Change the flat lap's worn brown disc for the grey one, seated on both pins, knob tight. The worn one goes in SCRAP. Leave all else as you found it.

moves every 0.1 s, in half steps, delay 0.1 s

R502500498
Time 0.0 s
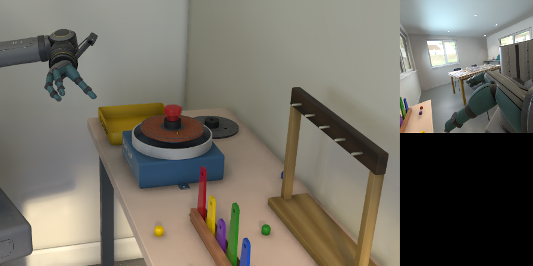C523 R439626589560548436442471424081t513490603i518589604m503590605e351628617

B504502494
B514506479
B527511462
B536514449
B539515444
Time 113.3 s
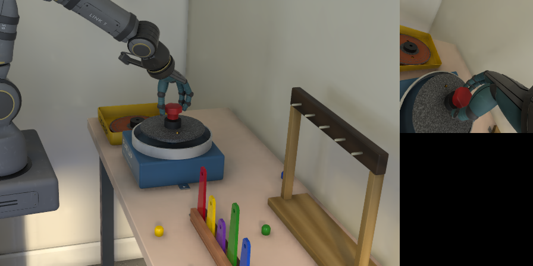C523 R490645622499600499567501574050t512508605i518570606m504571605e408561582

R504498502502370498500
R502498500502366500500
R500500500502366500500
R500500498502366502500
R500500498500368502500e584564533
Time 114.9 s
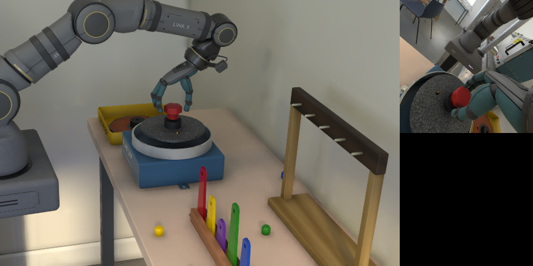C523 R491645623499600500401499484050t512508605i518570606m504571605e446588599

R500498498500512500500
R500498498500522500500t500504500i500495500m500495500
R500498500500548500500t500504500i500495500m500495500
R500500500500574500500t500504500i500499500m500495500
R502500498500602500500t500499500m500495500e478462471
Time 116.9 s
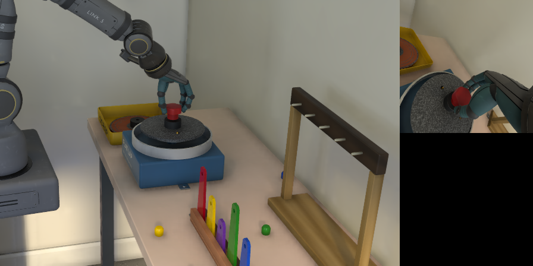C523 R491645622499600500587500549036t511515604i519564606m504563605e406561582

R500500502498558500500
R500500502498560500500t506517497m500493498
R500500502498568500500
R500500502496590500500
R502500502496614498500
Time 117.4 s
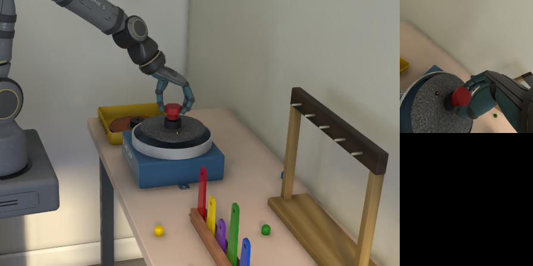C523 R491645622499600501600501503036t511515604i519564606m503563605e405561583

R502500502496628498500
R502500502496632498500
R502500502496632500500e557548591
R502500502498634500500
R502500504498634502500
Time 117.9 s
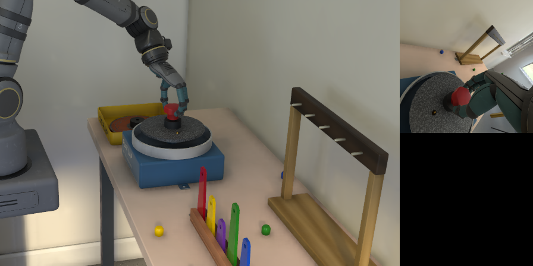C523 R491645622500600501561501420036t513514605i519564606m503562605e415566598

R502500502498634502500
R504500502498632502500
R504500502498632502500
R504500500498632502500
R504500500500618502500
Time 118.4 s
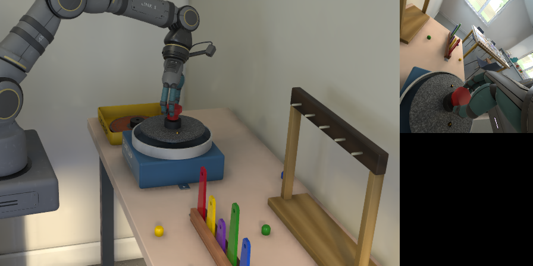C523 R490645622501600501461501408036t513514605i519564606m503563605e431581611

R504500500500576502500
R504500500500534502500
hold
hold
R502500498500500500500
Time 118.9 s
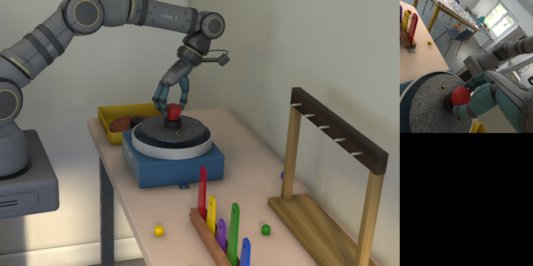C523 R491646623500600500419500442036t513515605i519564606m503563605e439588610

Rt502518496i498486497
hold
hold
hold
R500500498500500500500
hold
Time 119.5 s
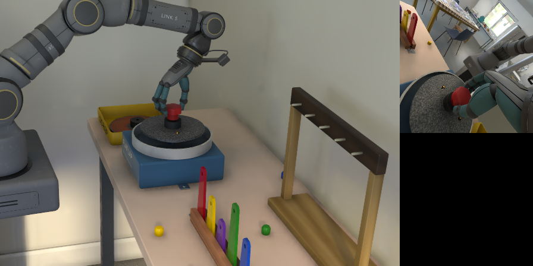C523 R491646623500600500419500442036t512515605i517564606m503563605e439588610

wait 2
R502500500t501511498i500492499m500496499
R502500500500496502500t500502500i500499500m500499500
R502500500500488500500t500499500i500501500m500501500
R502500500500476500500t500498500i500501500m500502500
R502500498500452500500t500498500i500502500m500502500
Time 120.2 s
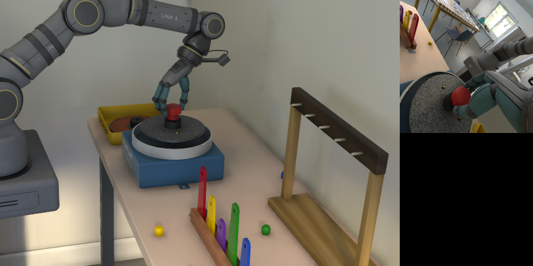C523 R491646623500600500420500440038t512513605i517565606m503563605e439588611

R502500498500426500500t500497500i500502500m500502500
R502500498500398500500t500495500i500505500m500506500
R500498500500380500500t500496500i500504500
R500498500500370500500i500502500
R500498498500368498500t500499500
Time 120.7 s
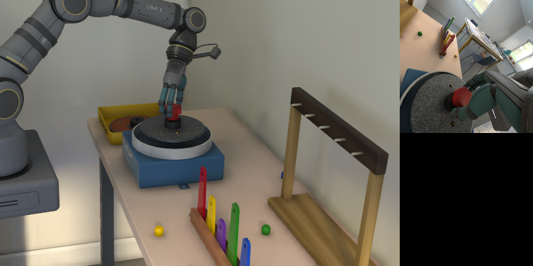C523 R491646623500600501469500405048t512509605i517570606m503569605e430581611

R500498498500366498500
R500498500500368498500
R500498500500368500500
R500500500500368500500
R500500498500368500500
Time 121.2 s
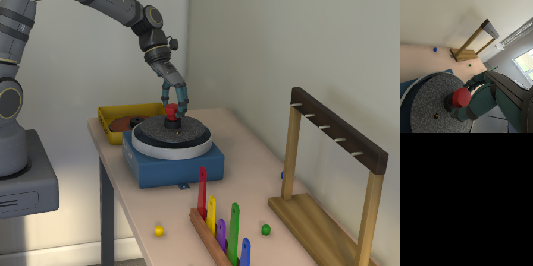C523 R491645623500600500567500425050t512508605i517570606m503570605e414566598

R500500498500372500500
R500500500500392500500
R500500500502416500500
R502500500502432500500
R502500498500438500500
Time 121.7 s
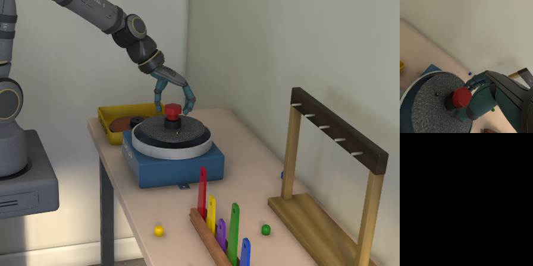C523 R490646623499600500600501507050t512508605i517570606m503570605e405561584

R504498498500438500500
R502498498500440500500
R502498500500440498500
R502498502500440498500
R502500502500432500500
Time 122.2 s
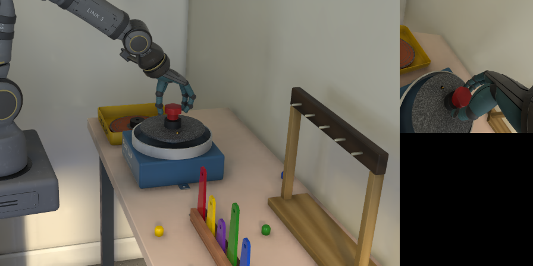C523 R491646622499600499586501551050t512508605i517570606m503570605e406561582

R502500502502408500500
R502498502502384500500
R504498502504370500500
R502498500502366500500
R502500498502366500500
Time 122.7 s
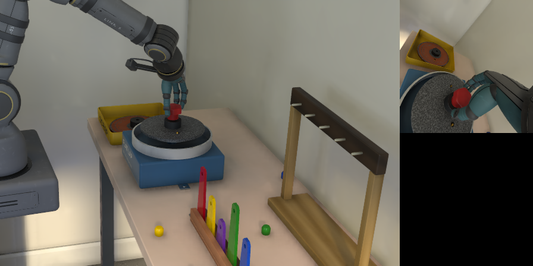C523 R491645623500600499528501596050t512508605i517570606m503570605e417564585

R500500498500368500500
R500500498500368502500
R498500498500368502500
R500500498500368500500
R500500500500368500500e549564545
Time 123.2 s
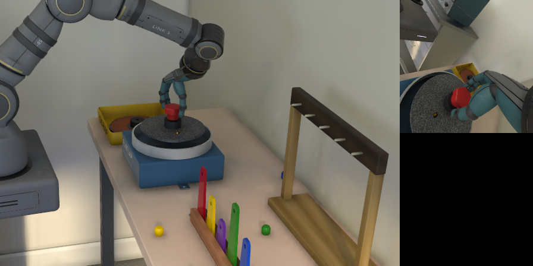C523 R491646622500600500431500573050t512508605i517570606m503570605e438577591

R500500500500368500500
R500498500500382502500
R500498500500424502500
R500498500500466500500
hold
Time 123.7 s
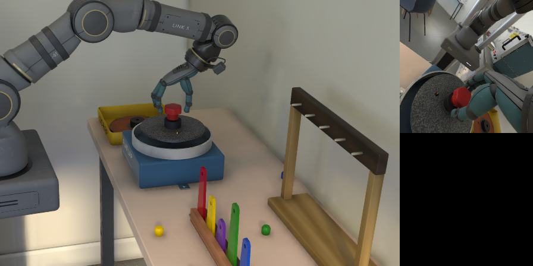C523 R491646623499600500401500488050t512508605i517570606m503570605e445588599

hold
Rt500501500m501499500
R500500498500504500500t500505500i500496500m501495500
R500500498500510500500
R500500498500522500500i500496500m500495500
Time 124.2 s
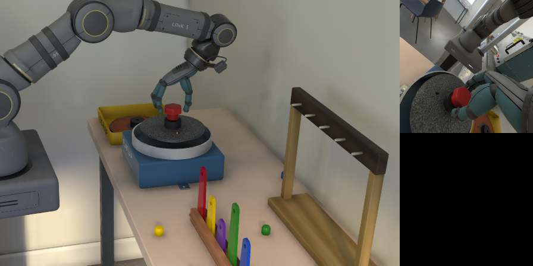C523 R491646623500600500401500486046t512510605i517569606m504568605e445588600

R500498498500548500500t500504500i500495500m500495500
R500498498500576500500t500504500i500495500m500495500
R500498500500602500500t500499500i500497500m500495500
R502498500500620500500t501506499i500496499m500498499
R502498500500630500500t502513498i500492498m500497499
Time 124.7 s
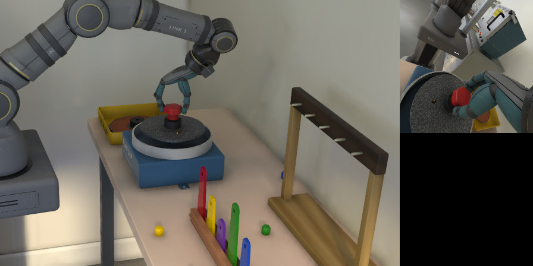C523 R491646623500600500407500536039t512512605i518565606m504563606e444584595

R502498498502634500500t503520496i500489497m500496498
R500498498502634500500t502518497m500495499
R500498498502632500500t502519496i499488498m500493498
R500498500500632500500
R500498500500632500500t503518496
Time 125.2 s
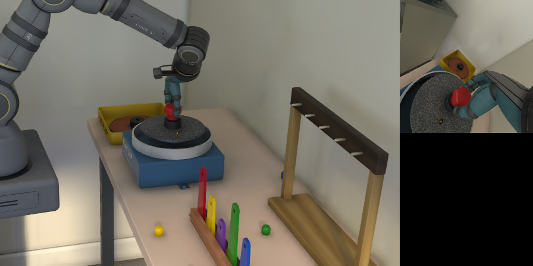C523 R491646622500600500485500599036t511514604i518564605m504563605e429569587

R500500500500632500500
R498500498500628500500
R498500500500606500500
R500500500500582500500
R500500500500564500500
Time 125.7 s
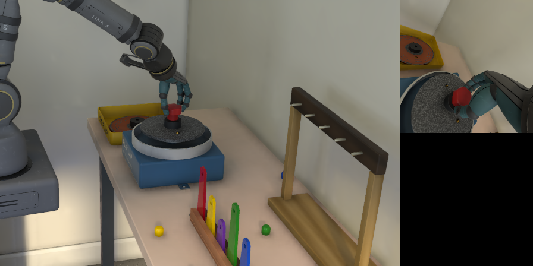C523 R491646622500600500572500569036t511515604i518564605m503563605e409561582

R500500500500558500500t505518497i500487498
R498500502498558500500
R498500502498558500500
R500500502498560500500
R500500502498560498500
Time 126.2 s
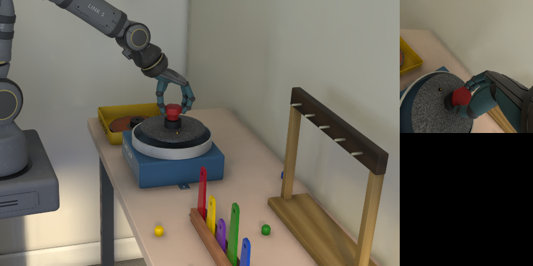C523 R491646622499600501596501529036t511515604i518565606m503564605e405561582

R502500502498566498500
R502500502496588500500
R502500502496612500500
R502500502496626500500
R502500502496632498500
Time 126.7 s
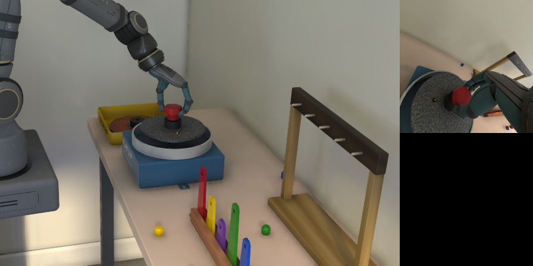C523 R491646622499600501593501463036t512515605i518564606m504563605e408562587

R502500502498634500500e557546591
R502500502498634500500
R502500502498632500500
R502500502496632502500
R502500502498632502500
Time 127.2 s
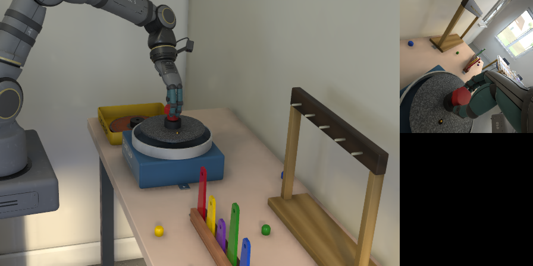C523 R491646622501600501515501401036t512515605i518564606m504563605e420571605

R504500502498634502500
R504500500500634502500
R504500500500622502500
R502500500500580502500
R502500500498538502500
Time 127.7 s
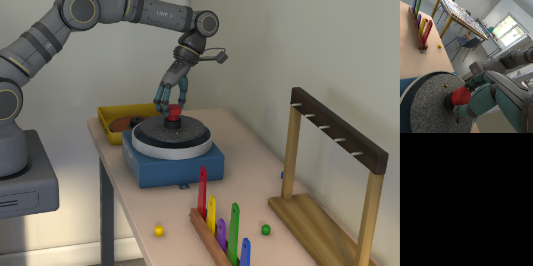C523 R491646623501600501425501434036t512515605i518564606m504563605e436586611

hold
Rt504518496i498486497
hold
Rt503513498i499490498m500496499
Rt500504500i501497500m500499500
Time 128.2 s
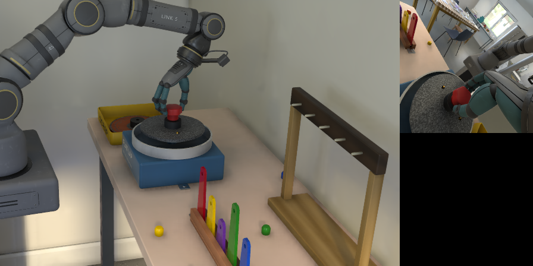C523 R491646623500600500419500442036t513515605i517564606m503563605e439588611

R502500498500496500500t499499500i501500500m500501500
R502500498500488500500t499499500i501501500m500501500
R502500498500474500500t500498500i500502500m500502500
R502500498500450500500t500498500i500502500m500502500
R502500498500422500500t500494500i500505500m500506500
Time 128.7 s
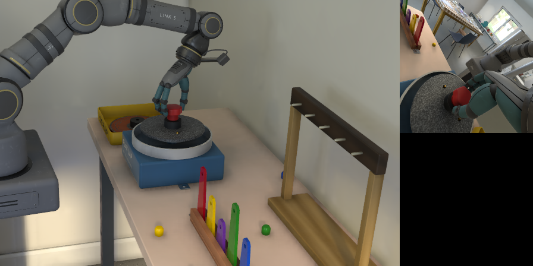C523 R491646623500600500425500433041t513513605i518567606m503565605e438588611

R500498498500396500500t500495500m500506500
R500498500500378500500t500497500i500503500m500504500
R500498500500370500500
R500498498500368500500i500499500
R500498498500368500500
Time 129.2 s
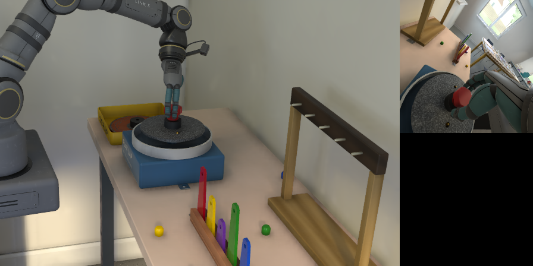C523 R491646623500600500502500400050t513508605i518571606m503571605e426577610

R500498498500366500500
R500500500500366500500
R498500500500368500500
R500500500500368500500
R500500500500374500500
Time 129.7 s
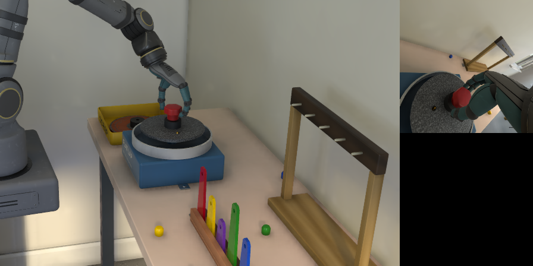C523 R491646622499600500587500451050t513508605i518570606m503571605e411564594

R500500500502394500500
R500500500502418500500
R502498500502434500500
R502500498500438500500
R504498498500440498500
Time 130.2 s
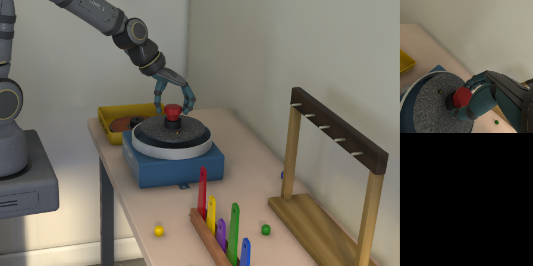C523 R490646623499600500597501522050t513508605i518570606m503571605e405561583

R504500498500440498500
R502500500500440500500
R502498500500440500500
R502498502502430500500
R502498502502406500500
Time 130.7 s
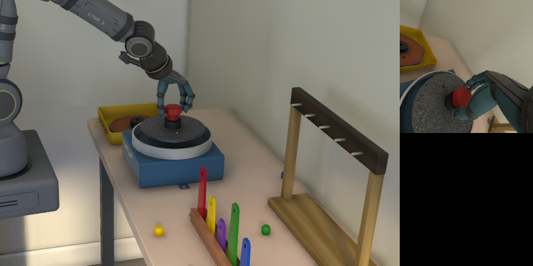C523 R491646622500600499577501564050t513508605i518570606m503571605e407561582

R502498502502382500500
R502498502502370498500
R502500500502366500500
R502500498502366500500
R500500498500366502500
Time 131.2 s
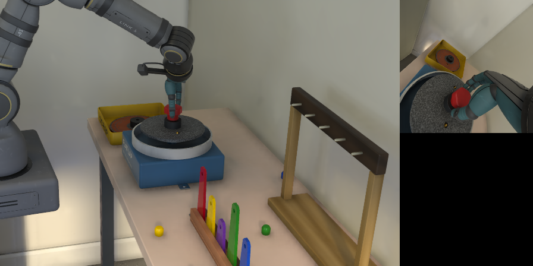C523 R491646623501600500495500600050t513508605i518570606m503571605e422566586

R500500498500368500500
R500500498500368500500
R500500498500368502500
R500500498500368502500
R500500500500368500500
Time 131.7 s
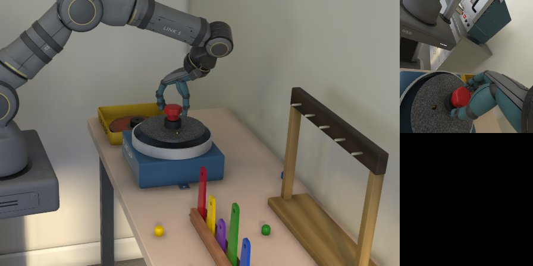C523 R491646622500600500411500546050t513508605i518570606m503571605e441580592

R500498500500386500500
R500498502500428500500
R500498500
hold
hold
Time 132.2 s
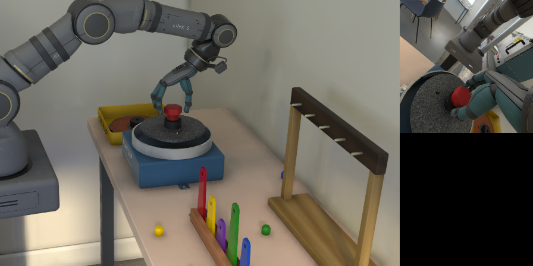C523 R491646623500600500401500485050t513508605i518570606m503571605e446588599

R500500500500500500500
Rt500503500i500497500m500496500
R500500498500502500500t500504500m500495500
R500498498500506500500i500496500m500495500
R500498498500514500500t500504500i500495500m500495500
R500498498500530500500t500504500i500494500m500495500e496494498
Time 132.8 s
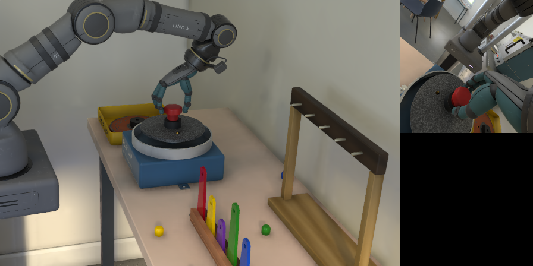C523 R491646623500600500401500487042t513511605i518567606m503566605e446588599

R500500498500556500500t500504500i500496500m500495500
R502500500500582500500t500502499i499497499m500499499
R502500500500608500500t501509498i499494498m500498499
R502498500500624500500t502516497i499490498m500496499
R500498500500632500500t502518497i499488498m500494499
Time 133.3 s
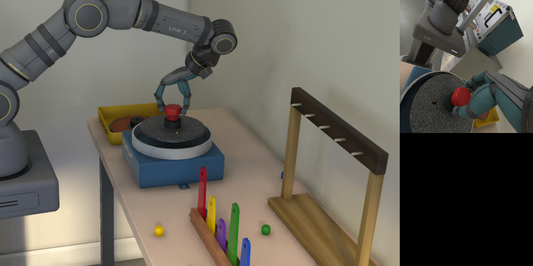C523 R491646623500600500409500542038t512514604i518564605m503564605e443584595

R500498500502632500500t502518497i499487498m500493499
R500498500502632500500
R500498500500632500500
R500498500500632500500t502519496
R500500498500632500500
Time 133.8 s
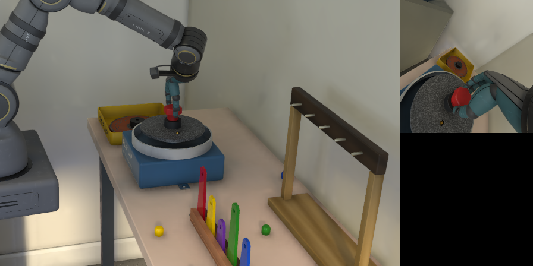C523 R491646623500600500491500600036t512514604i518563605m503562605e428569587

R500500498500632500500
R500500498500624500500
R500500498500600500500
R500500500500576500500
R500500500498562500500
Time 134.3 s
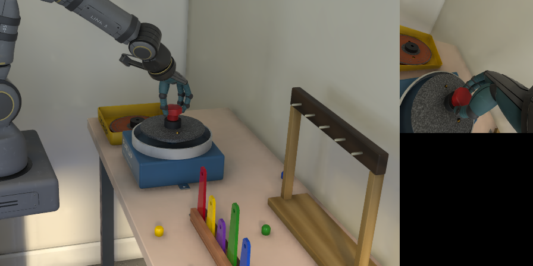C523 R491646622500600500575500567036t511515604i518564606m503563605e409562582

R500500500498558500500
R498500500498556500500t504518496i500487497
R500500502498558500500
R500500500498558500500
R500500502498560498500
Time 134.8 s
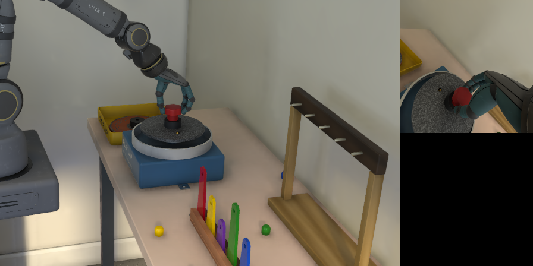C523 R491646622499600501597501526036t511515604i518564605m503563605e405561582

R500500502498572498500
R502500502496596500500t505517497i499486497m501492498
R502500502496618500500
R502500502496630500500e545526582
R502500502498632498500
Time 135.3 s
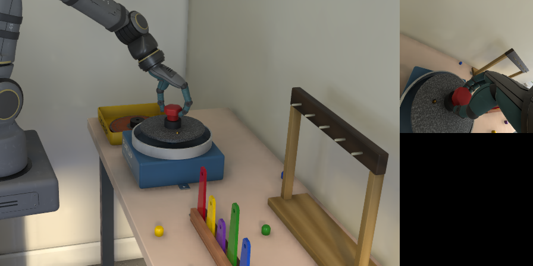C523 R491646622499600501590501457036t512515604i518564605m503563605e409562588

R502500502496632500500
R502500502496632500500
R502500502498634502500
R502500502498634502500
R502500502498634502500
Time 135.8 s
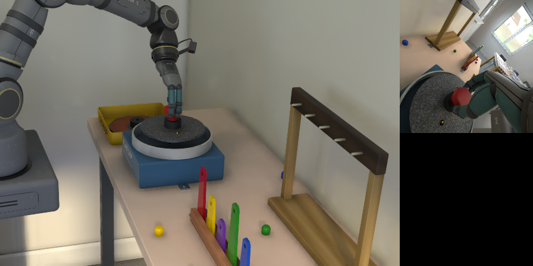C523 R491646622500600501508501400036t513514604i518564605m503562605e421572606

R502500502498632502500
R502500500498632502500
R504500500498610502500
R504500500498568502500
hold
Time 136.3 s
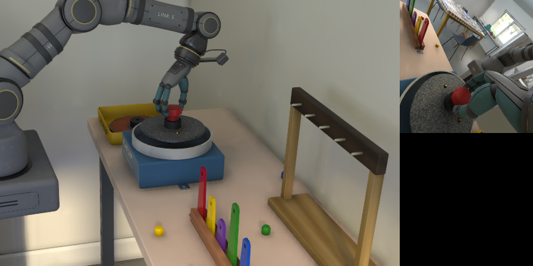C523 R491646623500600500423500437036t513515605i518564605m503562605e437587611

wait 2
Rt503514497i499489498m500495498
R502500498500496500500t501505499i499496499m500498499
R502500498500488500500t500499500i500501500m500501500
R502498498500476500500t500499500i500501500m500501500
R502500500500450502500t500498500i500501500m500502500
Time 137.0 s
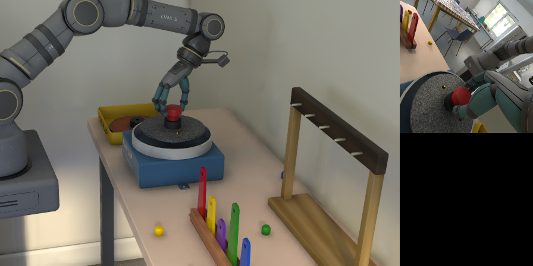C523 R491646623501600500420501440038t513514604i518565605m503563605e438588611

R502500498500424502500t500498500i500502500m500502500
R502500498500398500500t500495500i500505500m500506500
R502498498500382500500i500505500m501507500
R500498500500374500500i500503500m501505500
R500498500498372500500m501501500
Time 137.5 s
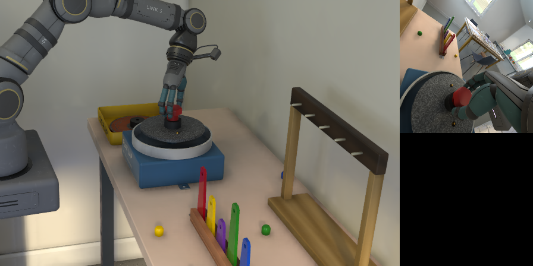C523 R491646622500600501468501405048t513509604i518570605m503569605e430581612

R500498498500372498500i500499500
R500498500500372498500
R500500500500372500500
R500500500500372500500
R500500500500372500500
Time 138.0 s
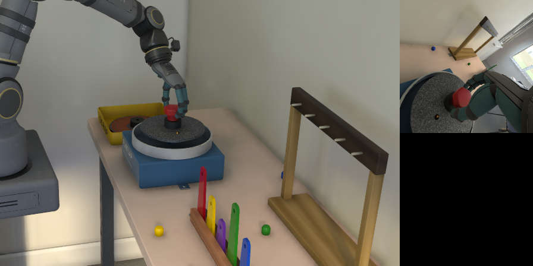C523 R491646622500600500563500423050t513508604i518570605m504570605e414567599

R500500498502374500500
R500500498502392500500
R500500498502412500500
R500500500500426500500
R502498500500432500500
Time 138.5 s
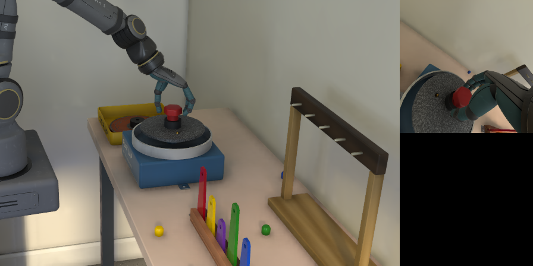C523 R490646622499600500600501502050t513508604i518570605m504570605e406561584

R504498500500436500500
R504498498500438498500
R502500498500440498500
R502500500500438500500
R502498502500426500500
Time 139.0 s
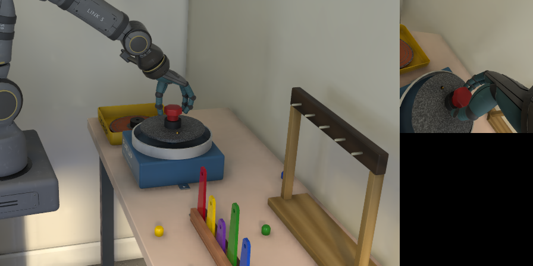C523 R491646622500600499587501550050t513508604i518570605m504570605e406561582

R502498502502408500500
R502496502504392500500
R502498502504380500500
R502500502502374500500
R502500500500372500500
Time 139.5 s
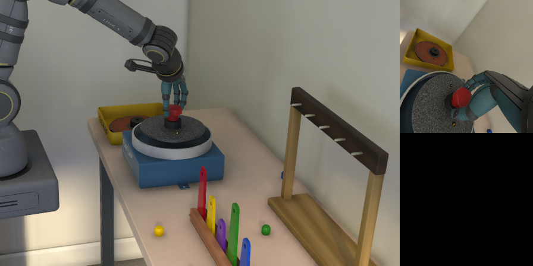C523 R491646623500600500533500595050t513508604i518570605m504570605e417564585

R500500498500370500500
R500500498500370500500
R500500498502372500500
R500500498500372502500
R500500498500396502500
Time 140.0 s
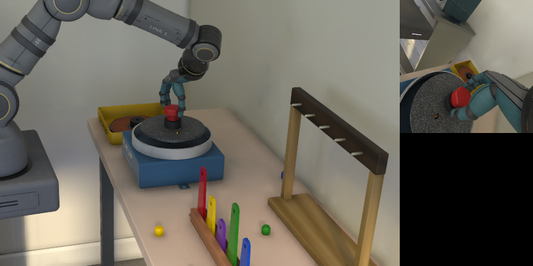C523 R491646623501600500437501577050t513508604i518570605m504570605e437576590

R500500500500440502500
R500498500500478500500
hold
hold
hold
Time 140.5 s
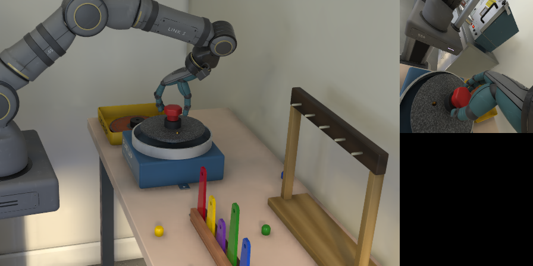C523 R491646622500600500408500540050t513508604i518570605m504570605e443583593

Rt500505500i500495500m500495500
R500500498500502500500
R500500498500504500500t500505500i500495500m500495500
Rt499504500i500495500m500495500
R500498500500506500500t499504500i500495500m500495500
R500498500500512500500t500499500i499500500m500495500
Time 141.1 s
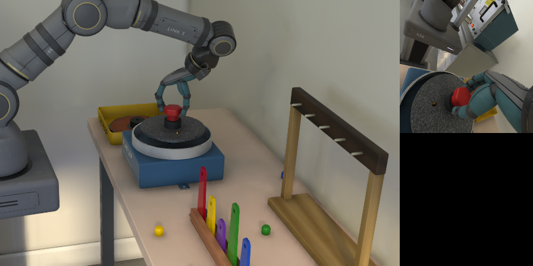C523 R491646622500600500409500542040t513512605i518565605m504565605e443582593

R502498500500522500500t501513498i499492499m500496499
R502500498500534500500t502527493i499483496m500492497
R502500498500556500500t503533490i499479494m500490496e475472489
R500500500500576500500
R500498500500590500500t504532490i499478494m500488497
